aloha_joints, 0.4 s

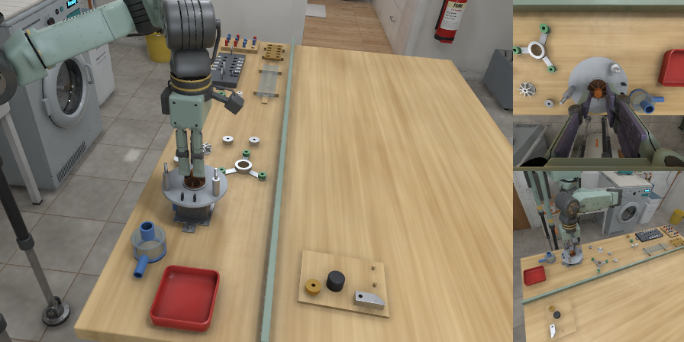R joints -23 105 75 103 72 100 -68, 632 -240 968, 0 0 -100, -27 -96 0, 25. Torso joints 618. Camera 617 -852 1413, 17 78 -60, 98 -16 6
[-0.408, 1.834, 1.317, 1.797, 1.252, 1.751, -1.179, 0.21, 0.618]

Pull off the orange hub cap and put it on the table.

[-0.412, 1.819, 1.338, 1.816, 1.270, 1.730, -1.191, 0.00, 0.618]
